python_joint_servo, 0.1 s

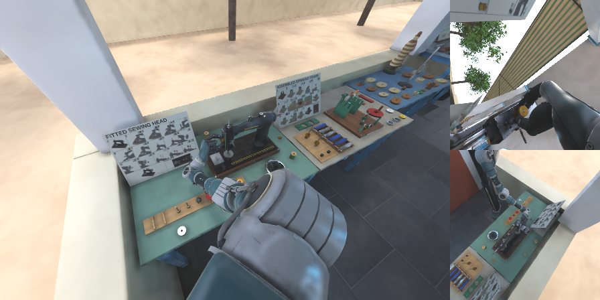R joints 22 17 -6 37 -98 -101 79, 428 -529 185, -50 -87 0, 48 -28 83, 21, tips 16 29 124, 23 63 126, 5 66 126, -10 43 56, -22 42 51. Torso joints 840. Base. Head -57 50. Camera 97 -69 797, 35 -53 -77, -84 -55 0
arm.servo_j([0.389, 0.295, -0.104, 0.638, -1.705, -1.769, 1.371])
arm.gripper.move(0.021)
arm.move_thumb(0.016, 0.029, 0.124)
arm.move_index(0.023, 0.063, 0.126)
arm.move_middle(0.005, 0.066, 0.126)
arm.move_ring(-0.010, 0.043, 0.056)
arm.move_little(-0.022, 0.042, 0.051)
torso.move(0.840)
base.move(0.000, 0.000, 0.000)
head.move(-0.990, 0.875)

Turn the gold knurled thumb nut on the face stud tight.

arm.servo_j([0.246, 0.313, -0.086, 0.931, -1.632, -1.603, 0.986])
arm.gripper.move(0.023)
arm.move_thumb(0.016, 0.027, 0.123)
arm.move_index(0.023, 0.064, 0.125)
arm.move_middle(0.005, 0.067, 0.125)
arm.move_ring(-0.011, 0.042, 0.056)
